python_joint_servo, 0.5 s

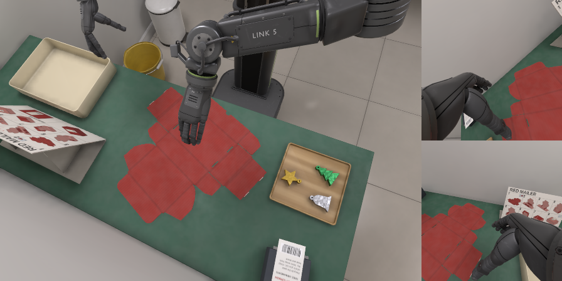R joints 46 87 -40 128 83 -62 68, 439 -279 329, -6 49 -87, 95 -24 -21, 81, tips 13 -10 103, 18 89 104, 3 90 105, -11 90 102, -24 88 86. L joints 107 27 -106 98 67 -68 78, 583 56 327, 0 0 -100, -100 0 0, 81, tips 13 10 103, 18 -89 104, 3 -90 105, -11 -90 102, -24 -88 86. Torso joints 814. Base. Camera 778 244 869, -29 -22 -93, -40 91 -9
right.servo_j([0.809, 1.514, -0.702, 2.231, 1.440, -1.084, 1.184])
right.gripper.move(0.081)
right.move_thumb(0.013, -0.010, 0.103)
right.move_index(0.018, 0.089, 0.104)
right.move_middle(0.003, 0.090, 0.105)
right.move_ring(-0.011, 0.090, 0.102)
right.move_little(-0.024, 0.088, 0.086)
left.servo_j([1.866, 0.471, -1.854, 1.706, 1.173, -1.195, 1.358])
left.gripper.move(0.081)
left.move_thumb(0.013, 0.010, 0.103)
left.move_index(0.018, -0.089, 0.104)
left.move_middle(0.003, -0.090, 0.105)
left.move_ring(-0.011, -0.090, 0.102)
left.move_little(-0.024, -0.088, 0.086)
torso.move(0.814)
base.move(0.000, 0.000, 0.000)

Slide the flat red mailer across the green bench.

right.servo_j([1.438, 1.114, -1.402, 2.207, 1.337, -1.205, 1.504])
left.servo_j([1.866, 0.472, -1.851, 1.709, 1.174, -1.199, 1.358])
torso.move(0.813)
